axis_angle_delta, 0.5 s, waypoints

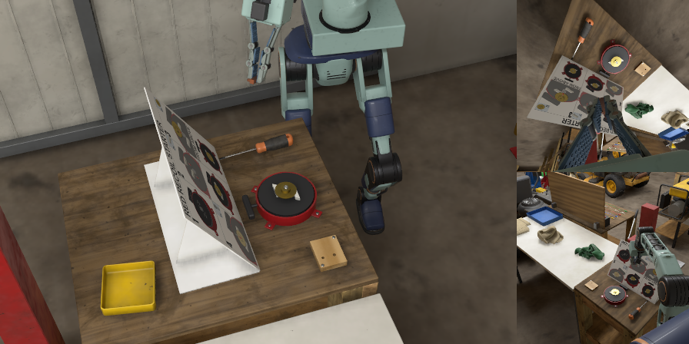R 499 -305 352, 35 -22 -91, 54 84 0, 9. Base. Camera 1763 -418 1434, -66 5 -75, 12 99 -4

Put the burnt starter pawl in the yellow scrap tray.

position: 0.1 0.1 0.0; gripper: 0.0
base: -3.2 -9.0 9.0
